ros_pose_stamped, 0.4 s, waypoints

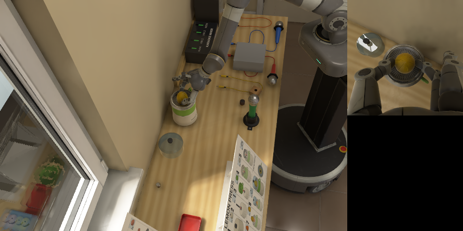R 716 -155 182, 61 -12 -78, -18 -98 2, 49, tips 0 -37 175, 30 104 173, 0 35 178, -30 94 176. Base. Camera 998 915 1595, -11 -56 -82, -93 34 -11
pose: {position: {x: 0.7159, y: -0.1546, z: 0.1817}, orientation: {x: 0.941, y: -0.081, z: 0.326, w: 0.038}}
gripper: {position: 0.0486}
thumb: {thumb_x: 0.0000, thumb_y: -0.0372, thumb_z: 0.1755}
index: {index_x: 0.0303, index_y: 0.1040, index_z: 0.1729}
middle: {middle_x: 0.0000, middle_y: 0.0347, middle_z: 0.1778}
ring: {ring_x: -0.0303, ring_y: 0.0941, ring_z: 0.1758}
base: {forward: 0.0000, left: 0.0000, turn_left: 0.000}

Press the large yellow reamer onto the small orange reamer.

pose: {position: {x: 0.7156, y: -0.1536, z: 0.1800}, orientation: {x: 0.942, y: -0.081, z: 0.324, w: 0.038}}
gripper: {position: 0.0531}
thumb: {thumb_x: 0.0000, thumb_y: -0.0387, thumb_z: 0.1754}
index: {index_x: 0.0303, index_y: 0.1072, index_z: 0.1707}
middle: {middle_x: 0.0000, middle_y: 0.0365, middle_z: 0.1777}
ring: {ring_x: -0.0303, ring_y: 0.0971, ring_z: 0.1743}
